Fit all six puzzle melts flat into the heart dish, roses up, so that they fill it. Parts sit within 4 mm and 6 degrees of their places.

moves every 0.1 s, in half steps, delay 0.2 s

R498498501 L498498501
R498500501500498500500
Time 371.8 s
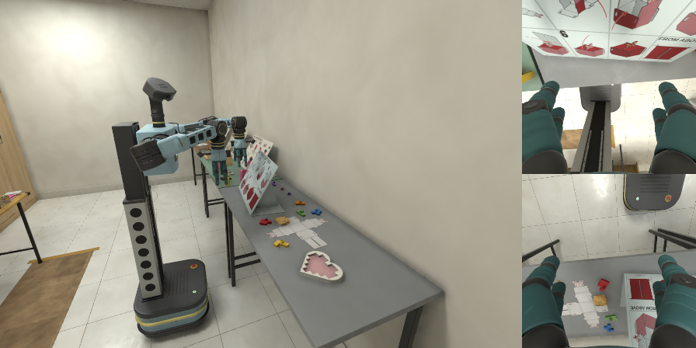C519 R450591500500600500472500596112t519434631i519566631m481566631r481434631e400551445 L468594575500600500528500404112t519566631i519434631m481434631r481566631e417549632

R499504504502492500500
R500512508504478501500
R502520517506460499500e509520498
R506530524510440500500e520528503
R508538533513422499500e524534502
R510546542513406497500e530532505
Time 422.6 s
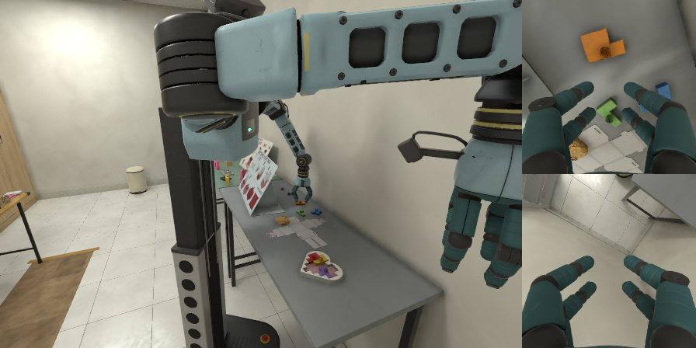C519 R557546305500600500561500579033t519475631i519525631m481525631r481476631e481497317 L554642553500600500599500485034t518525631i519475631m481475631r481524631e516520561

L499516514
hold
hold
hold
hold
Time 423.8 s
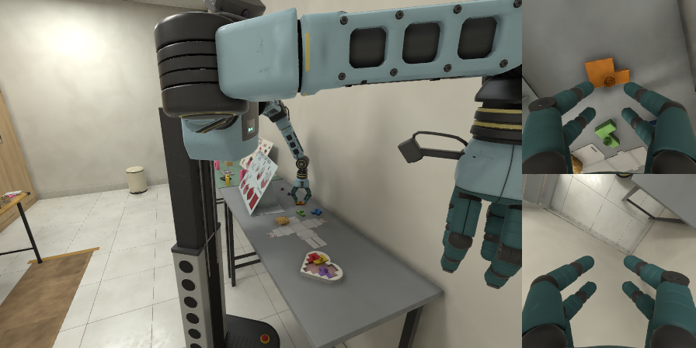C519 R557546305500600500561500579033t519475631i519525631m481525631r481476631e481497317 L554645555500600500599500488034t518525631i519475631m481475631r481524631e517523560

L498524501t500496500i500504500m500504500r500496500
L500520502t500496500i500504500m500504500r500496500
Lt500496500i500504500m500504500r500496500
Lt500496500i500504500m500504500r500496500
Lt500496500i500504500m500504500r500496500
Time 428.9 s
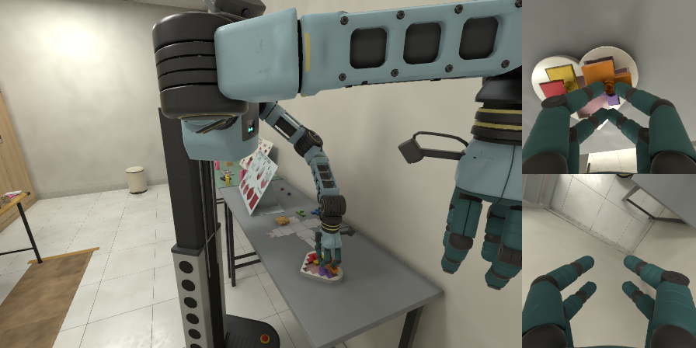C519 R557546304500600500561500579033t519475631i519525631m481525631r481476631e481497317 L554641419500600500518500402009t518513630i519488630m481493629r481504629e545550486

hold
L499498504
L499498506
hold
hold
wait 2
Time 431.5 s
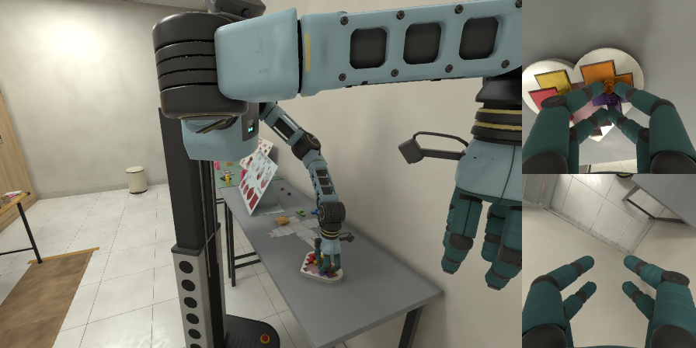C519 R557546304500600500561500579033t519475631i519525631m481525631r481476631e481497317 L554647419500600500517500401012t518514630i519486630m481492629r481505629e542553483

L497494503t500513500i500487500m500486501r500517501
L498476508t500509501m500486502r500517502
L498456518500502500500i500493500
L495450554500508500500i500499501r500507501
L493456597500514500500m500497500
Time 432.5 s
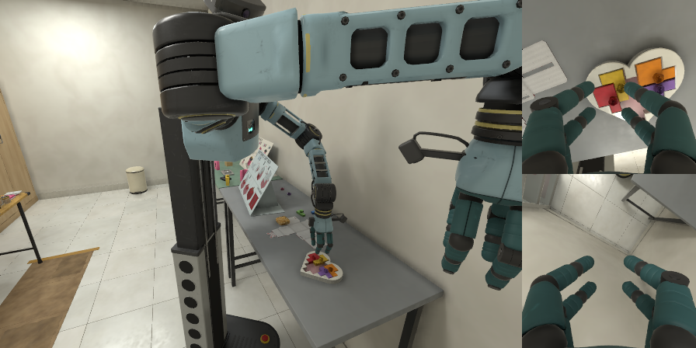C519 R557546305500600500561500579033t519475631i519525631m481525631r481476631e481497317 L553639445501600499504499400034t518525631i519475631m481475631r481524631e548545512

L485500680502534500500
L485500680502534500500
L485500680502536500500
L486500678501536502500
L486500678501534502500
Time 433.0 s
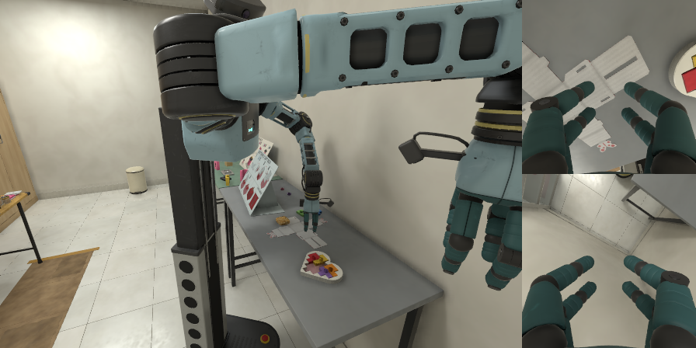C519 R557546304500600500561500579033t519475631i519525631m481525631r481476631e481497317 L550638481501600500479500402034t518525631i519475631m481475631r481524631e540534539

L488500676500532500500
L486502676500530500500
L488510666500526500500
L488518651502522500500
L492530615502516500500
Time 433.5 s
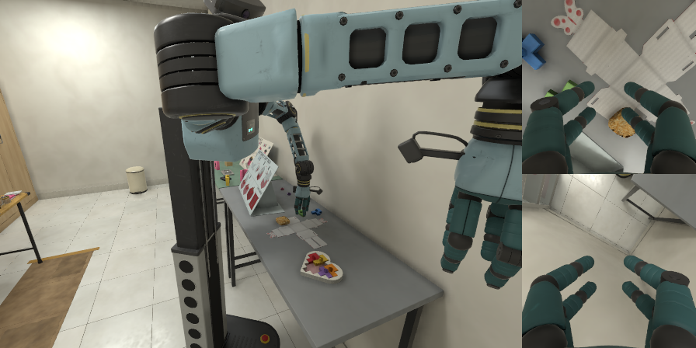C519 R557546305500600500561500579033t519475631i519525631m481525631r481476631e481497317 L547639520500600499456499410034t518525631i519475631m481475631r481524631e524523557

L494536575502512499500
L499528539
hold
hold
hold
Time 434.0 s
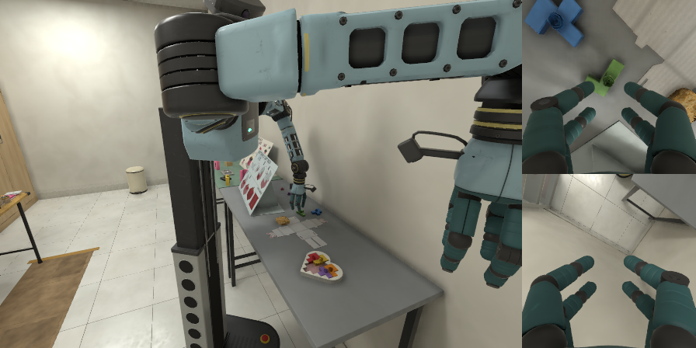C519 R557546305500600500561500579033t519475631i519525631m481525631r481476631e481497317 L547645533500600500451500413034t518525631i519475631m481475631r481524631e521522559

L496500499500500500500
hold
L498506500t500495500i500506500m500505500r500495500
L498516500
L499522498t500495500i500506500m500505500r500495500
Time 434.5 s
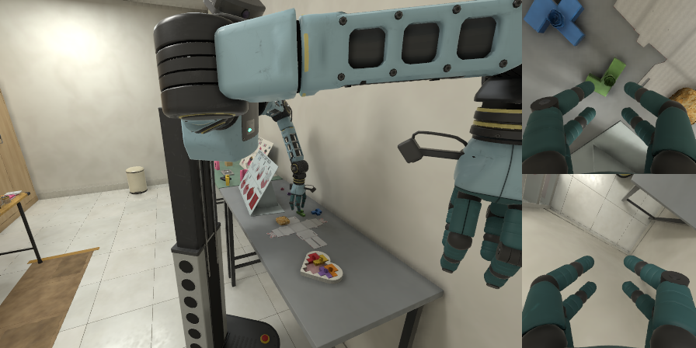C519 R557546305500600500561500579033t519475631i519525631m481525631r481476631e481497317 L546645533500600500450500413032t518524631i519476632m481476631r481524631e521522559

L499522498t500495500i500506500m500505500r500495500
L498514500t500495500i500506500m500505500r500495500
L498508500t500495500i500506500m500505500r500495500
Lt500495500i500506500m500505500r500495500
Lt500495500i500506500m500505500r500495500
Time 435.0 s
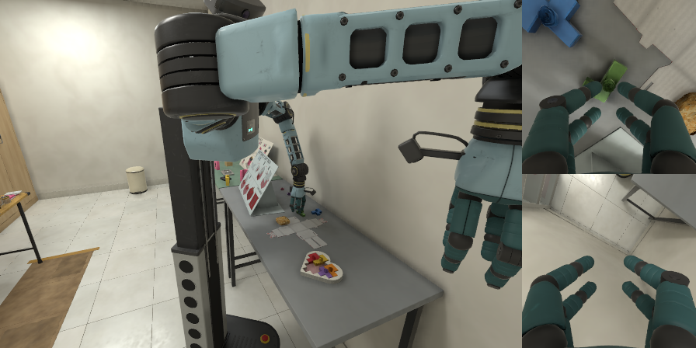C519 R557546305500600500561500579033t519475631i519525631m481525631r481476631e481497317 L546649533500600500450500413014t518516631i519485632m481483631r481516631e523525557

Lt501500500i500501499m500505500r500495500
Lt500501499m500505500r500495500
Li500501499m500505500r500495500
Lm500505500r500495500
Lm500505500r500495500
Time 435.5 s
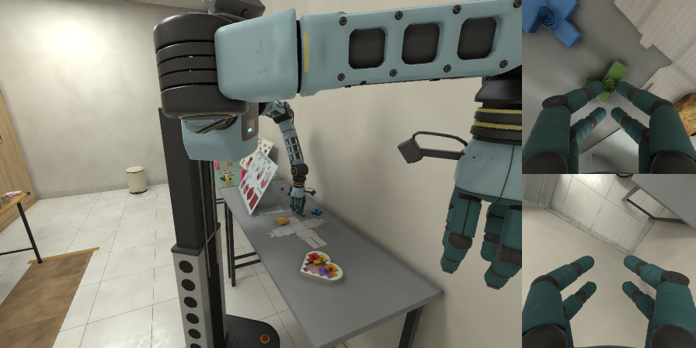C519 R557546305500600500561500579033t519475631i519525631m481525631r481476631e481497317 L546649533500600500450500413013t518516631i519486631m481490631r481509631e523525557

Lt500498500i500504499m500503499r500497499
Lt500492497i500512495m500510494r500490494
Lt500487495i500519491m500517490r500483490
Lt500487494i500520490m500519489r500481489
Lt500489496i500517492m500515492r500484492
Lt500494498i500511496m500509496r500491496
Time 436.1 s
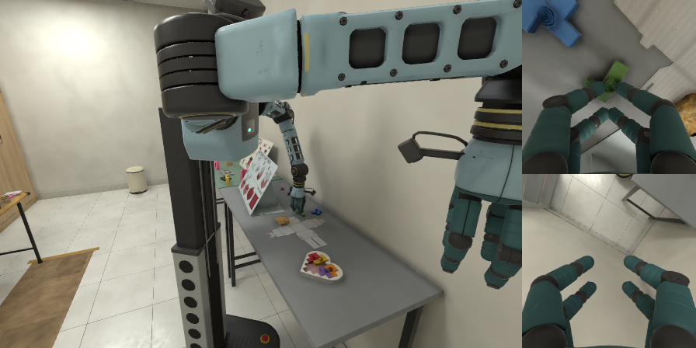C519 R557546305500600500561500579033t519475631i519525631m481525631r481476631e481497317 L546649533500600500451500413010t518514630i519488630m481494630r481505630e523525557

Lt500495499i500509497m500507497r500493497
hold
hold
Lr500492496
L498500500
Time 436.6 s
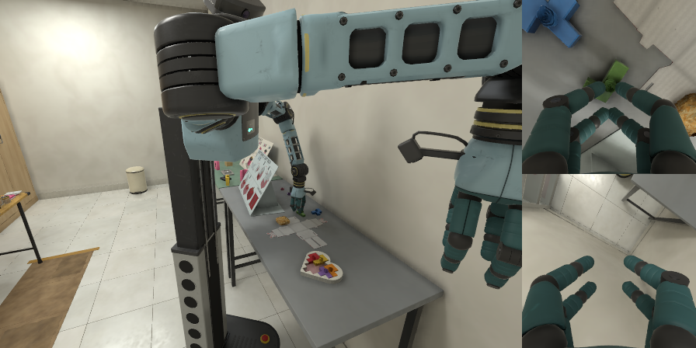C519 R557546305500600500561500579033t519475631i519525631m481525631r481476631e481497317 L546649533500600500451500413011t518515631i519488631m481494630r481506630e523525557

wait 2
L498474493500496500500
L496450483500490500500
L497436444500478500500
L495438402500466500500t500493497i500511495m500510495r500490495
L494456365500456500500t500492497i500513494m500512494r500488494
L495472344500448500500t500490496i500515493m500514493r500486493
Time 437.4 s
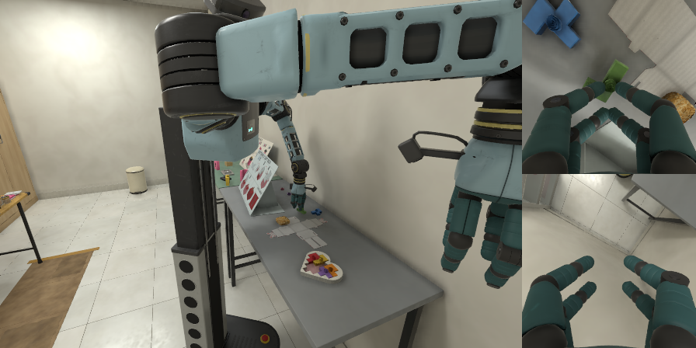C519 R557546305500600500561500579033t519475631i519525631m481525631r481476631e481497317 L546640526500600500459500409011t518515631i519488631m481494630r481506630e521521559

L497488337500442500500t500489496i500517492m500515492r500484492e570548443
L497494335498436500500t500488495i500519491m500517491r500482490e575556428
L497498335498434500500i500520490m500518490
L495498336498432500500t500488495
L497498337498432500500
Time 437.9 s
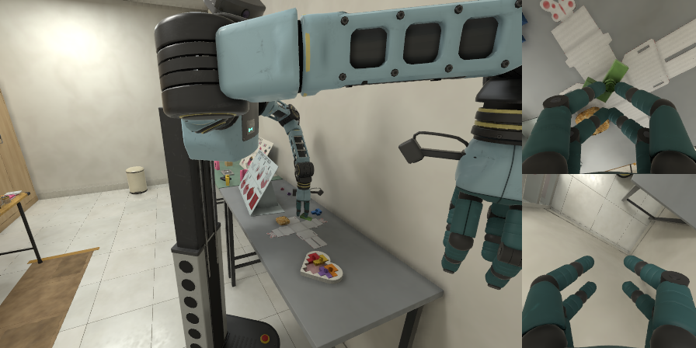C519 R557546305500600500561500579033t519475631i519525631m481525631r481476631e481497317 L546637489500600500504500400009t518514630i519488631m481494630r481505630e533531548

L499498337498432500500
L499498335498432500500
L499500337500434500500e531562374
L501500336500436500500e523556366
L502500338498440500500
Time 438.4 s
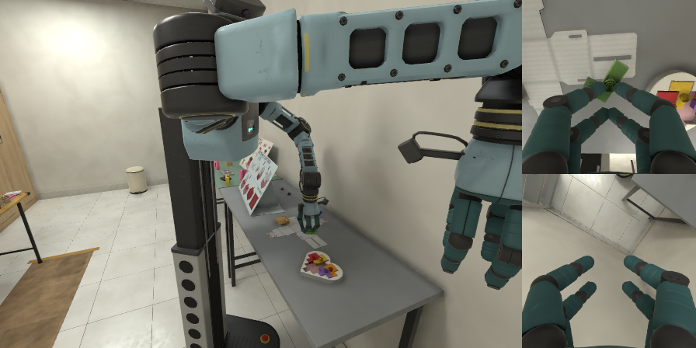C519 R557546304500600500561500579033t519475631i519525631m481525631r481476631e481497317 L546637459500600500545501411009t518514630i519488631m481494630r481505630e543545526

L501502344498446500500
L500508358499454498500
L500516391499466498500
L499522428499478498500
L501520463
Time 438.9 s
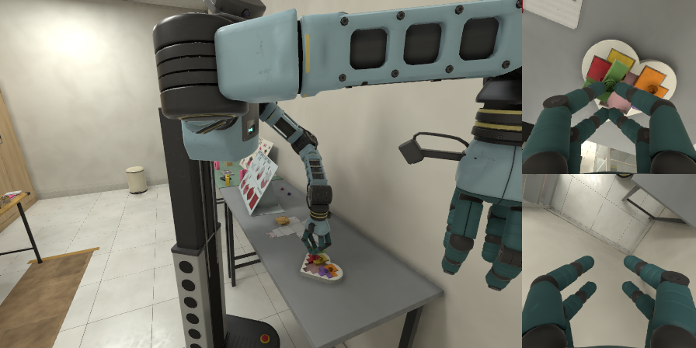C519 R557546304500600500561500579033t519475631i519525631m481525631r481476631e481497317 L547639428499600501575501433009t518514630i519488631m481494630r481505630e543554498

hold
hold
L499500504t500492497i500514494m500512494r500488494
Lt500496499i500509497m500507497r500493497
hold
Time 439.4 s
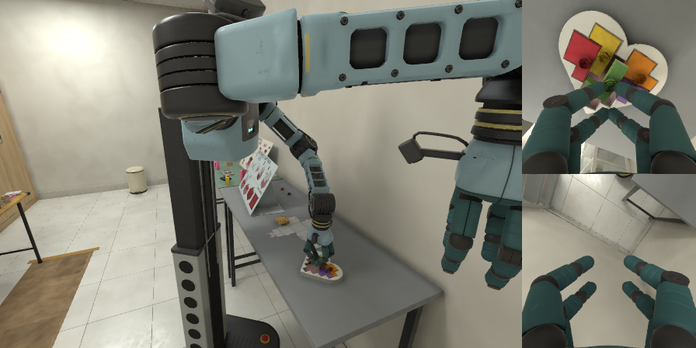C519 R557546305500600500561500579033t519475631i519525631m481525631r481476631e481497317 L547641423500600500578500437009t518514630i519488631m481494630r481505630e541556493

hold
Lr500492496
L499498504
hold
hold
L499500504
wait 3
L497502503500498502500
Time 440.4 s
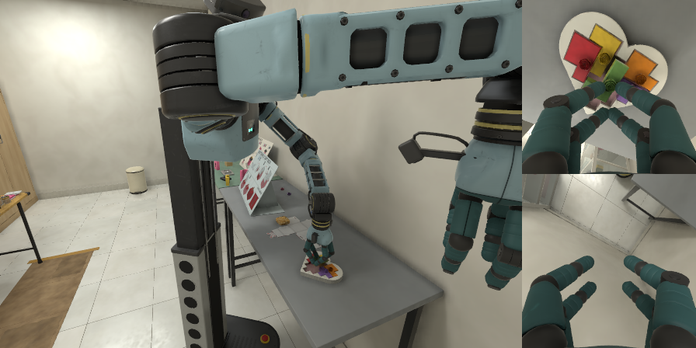C519 R557546304500600500561500579033t519475631i519525631m481525631r481476631e481497317 L547641423500600500578500437011t518515631i519488631m481494630r481506630e541556493

L497506503
L499510504
L500512502
L500512502
L498512501
L498514501
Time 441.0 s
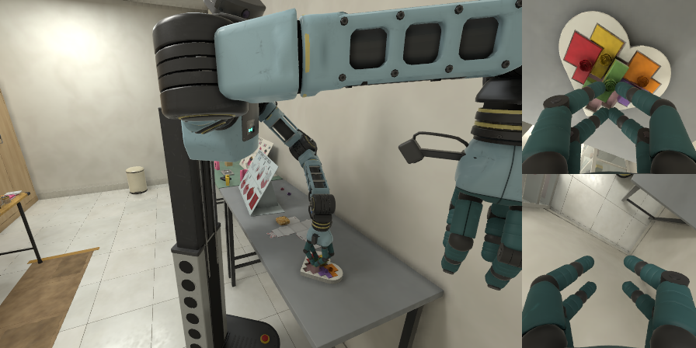C519 R557546304500600500561500579033t519475631i519525631m481525631r481476631e481497317 L547643423499600500578501438011t518515631i519488631m481494630r481506630e541556493

L498514501
L500514502
L501512502500500498500
L500508502
hold
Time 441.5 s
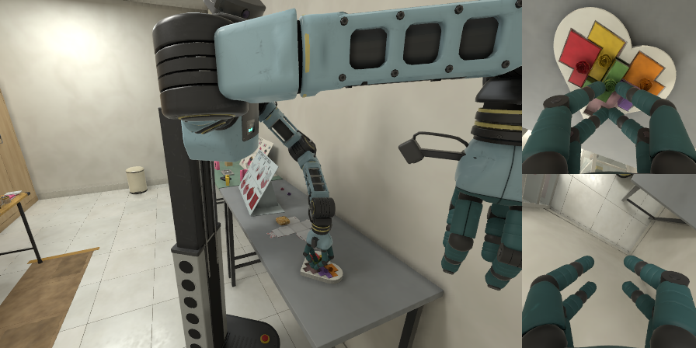C519 R557546304500600500561500579033t519475631i519525631m481525631r481476631e481497317 L547646423499600500578501438011t518515631i519488631m481494630r481506630e540557491

hold
hold
L500500502i500507497m500506497r500494497
L500502502t500498499i500503499m500502499r500498499
Lt500501500i500499500m500499500r500501500
Lt500503500i500497500m500497500r500503500
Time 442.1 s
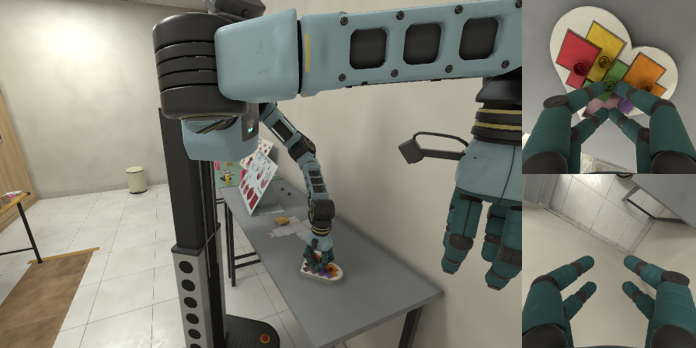C519 R557546304500600500561500579033t519475631i519525631m481525631r481476631e481497317 L548647423500600500578500438011t518515631i519488631m481493630r481506631e539557491

Lt500505500i500495500m500495500r500505500
L497494503t500513500i500487500m500484500r500517500
L499476506i500485499m500485500
L502458517500498500500t500507500i500490500m500488500
L510452550500492500500t500499500i500497500r500506500
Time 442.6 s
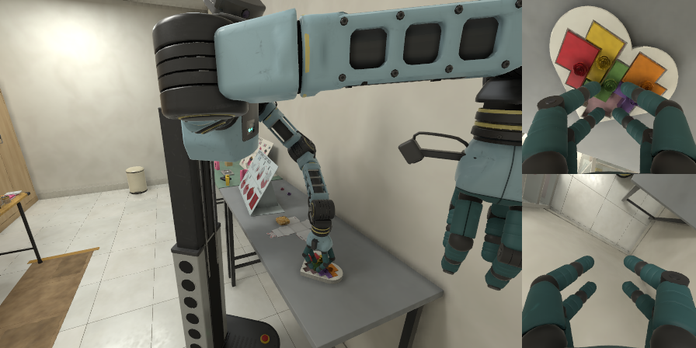C519 R557546304500600500561500579033t519475631i519525631m481525631r481476631e481497317 L547646423500600500578500437033t518526631i519477631m481481631r481519631e540557491

L519458589500486500500i500501500
L529472626500478500500
L533484650500474500500
L536492663500468500500
L538498666500466500500
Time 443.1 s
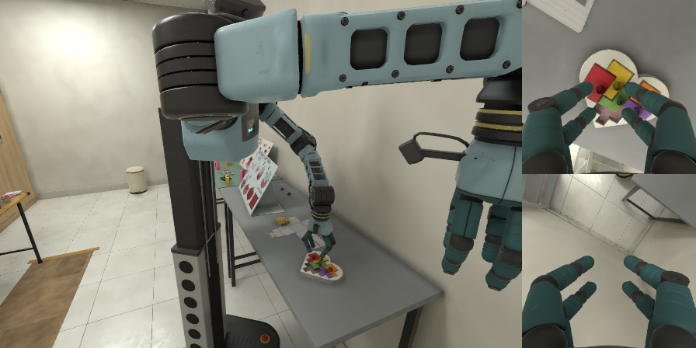C519 R557546304500600500561500579033t519475631i519525631m481525631r481476631e481497317 L552639440500600500584500446035t518526631i519474631m481475631r481524631e543553510

L538498666500466500500
L538500664500466500500
L538500664502466500500e467446601
L538500666502466500500e464444590
L538500666502468500500e462444579
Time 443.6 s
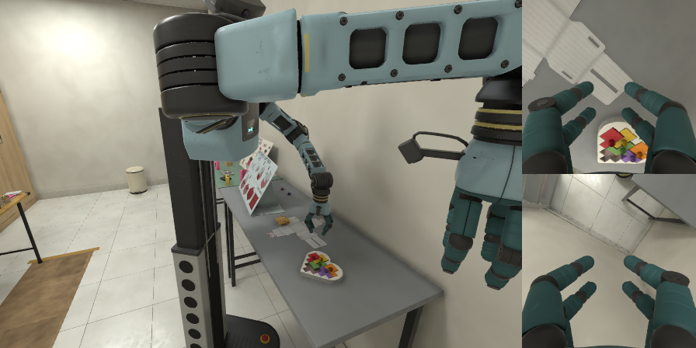C519 R557546304500600500561500579033t519475631i519525631m481525631r481476631e481497317 L560639477500600500595500470035t518526631i519474631m481475631r481524631e537544536

L538500666500470500500e460446571
L535500667500476500500
L535502667500480500500
L533508660
L528518645
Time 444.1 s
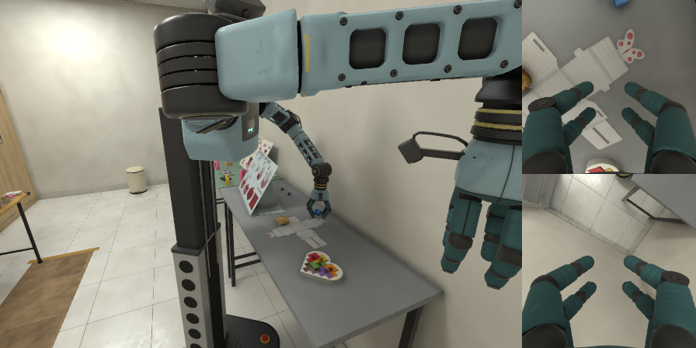C519 R557546305500600500561500579033t519475631i519525631m481525631r481476631e481497317 L567639508500600500599500487035t518526631i519474631m481475631r481524631e528533551

L521528610
L514534571
L506528534
hold
hold
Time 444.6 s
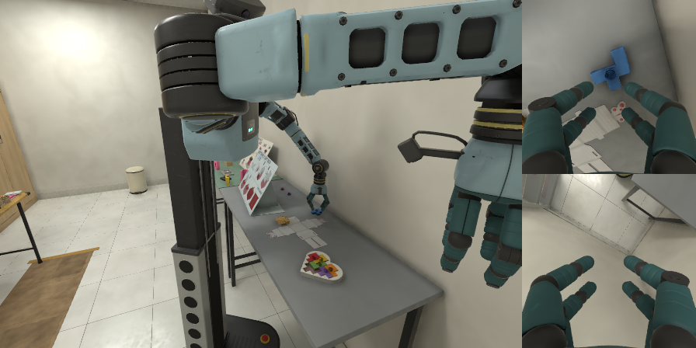C519 R557546305500600500561500579033t519475631i519525631m481525631r481476631e481497317 L572645530500600499599500490035t518526631i519474631m481475631r481524631e526532553

hold
hold
hold
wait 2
L499500498
hold
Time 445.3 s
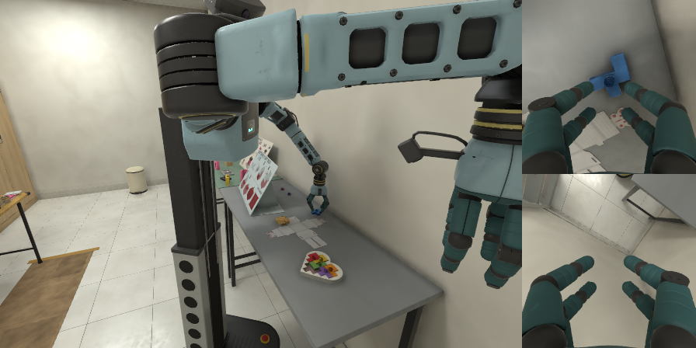C519 R557546305500600500561500579033t519475631i519525631m481525631r481476631e481497317 L572645530500600500599500489035t518526631i519474631m481475631r481524631e526533553

hold
hold
L498508501t500495500i500504500m500504500r500495500
L500518502
L500522502t500495500i500504500m500504500
L500518502t500495500i500504500m500504500r500495500
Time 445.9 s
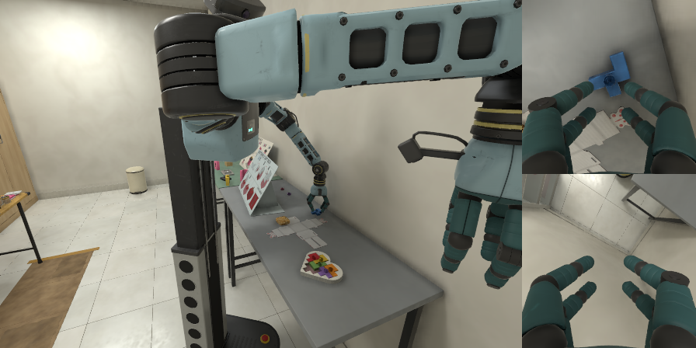C519 R557546305500600500561500579033t519475631i519525631m481525631r481476631e481497317 L572646529500600500599500489031t518523631i519476631m481477631r481523631e526533552

L498512501t500495500i500504500m500504500r500495500
Lt500495500i500504500m500504500
Lt500495500i500504500m500504500r500495500
L498500501t500495500i500504500m500504500r500495500
Lt500495500i500504500m500504500r500495500
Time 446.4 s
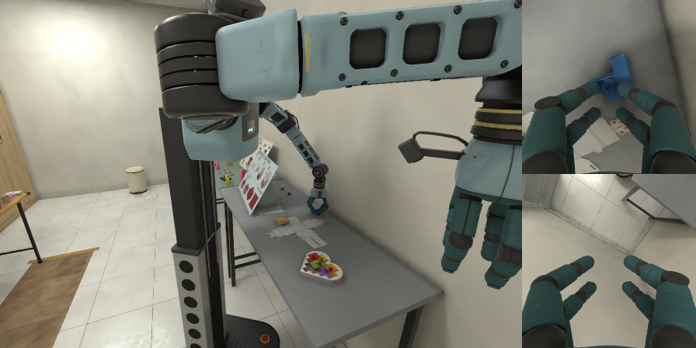C519 R557546305500600500561500579033t519475631i519525631m481525631r481476631e481497317 L572649530500600500599500490018t518516631i519482631m481483631r481516631e527535551

Lt500495500i500504500m500504500r500495500
Lt500501500i500499500m500504500r500495500
Lm500504500r500495500
Lm500504500r500495500
Lm500504500r500496500
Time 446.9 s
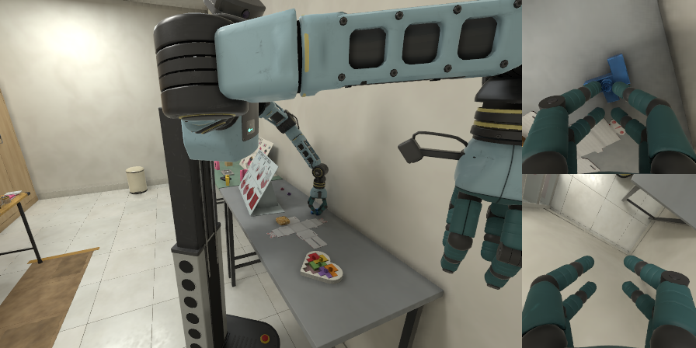C519 R557546305500600500561500579033t519475631i519525631m481525631r481476631e481497317 L572649530500600500599500490013t518512631i519483631m481488631r481509631e527535551

Lm500504500
Lm500502500
Lt500495498i500508497m500507497r500492496
Lt500490496i500516494m500514493r500484492
Lt500486494i500521491m500520489r500479488
hold
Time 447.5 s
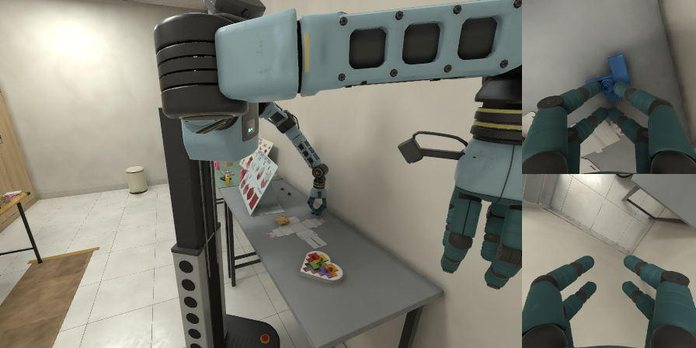C519 R557546305500600500561500579033t519475631i519525631m481525631r481476631e481497317 L572649530500600500599500490011t518512631i519484630m481492631r481505631e527535551

L497484497500502500500
L496460493500506500500
L487442468500514500500
L476436430500524500500
L461446392500536500500
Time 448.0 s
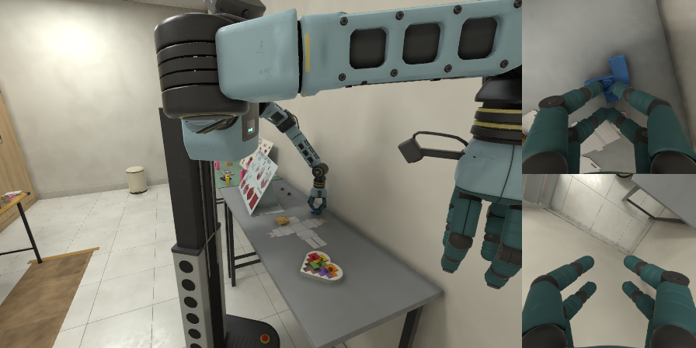C519 R557546305500600500561500579033t519475631i519525631m481525631r481476631e481497317 L571646529500600500599500488009t518511630i519485630m481493630r481503630e526532553

L453464365500544500500
L450482352500550500500
L448492349500554502500e537534458
L448498351500558502500e544540447
L447498353500560502500e546542439
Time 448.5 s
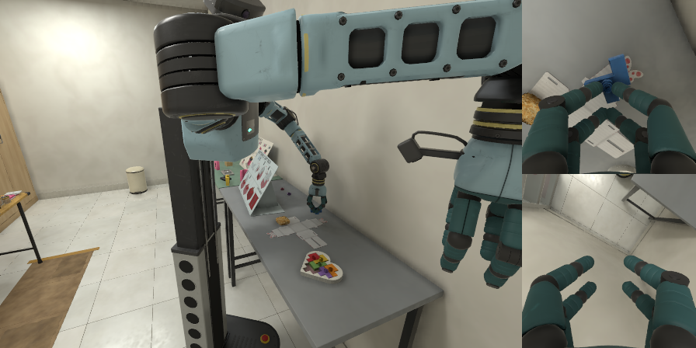C519 R557546305500600500561500579033t519475631i519525631m481525631r481476631e481497317 L564637505500600500592500461009t518511630i519485630m481493630r481503630e528534550

L447500355498562500500e544546430
L448498358498564500500
L448498358498564500500
L450498358498562500500
L450498358498560500500
